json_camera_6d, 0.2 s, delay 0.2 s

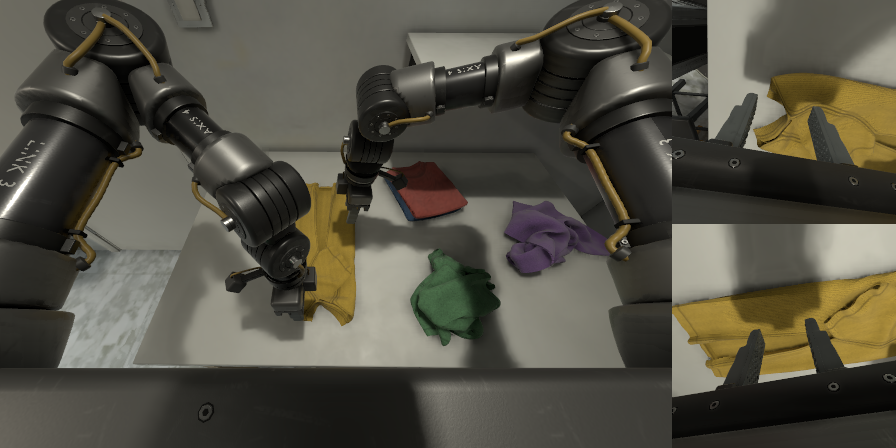R 36 -34 609, -11 55 83, 3 84 -55, 45. L -77 158 502, 4 63 78, -3 -78 63, 55. Base. Head 0 54. Camera 574, 0 -58 -81
{"right": {"position": [0.036, -0.034, 0.609], "rotation": [0.993, 0.037, 0.111, 0.030, 0.837, -0.546], "gripper": 0.045}, "left": {"position": [-0.077, 0.158, 0.502], "rotation": [-0.999, 0.044, 0.011, -0.028, -0.777, 0.629], "gripper": 0.055}, "base": [0.000, 0.000, 0.000], "head": [0.000, 0.951]}

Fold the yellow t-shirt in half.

{"right": {"position": [0.056, 0.038, 0.561], "rotation": [0.991, 0.051, 0.123, 0.028, 0.822, -0.568], "gripper": 0.045}, "left": {"position": [-0.092, 0.159, 0.502], "rotation": [-0.998, 0.054, 0.024, -0.026, -0.772, 0.635], "gripper": 0.051}, "base": [0.000, 0.000, 0.000], "head": [-0.001, 0.949]}
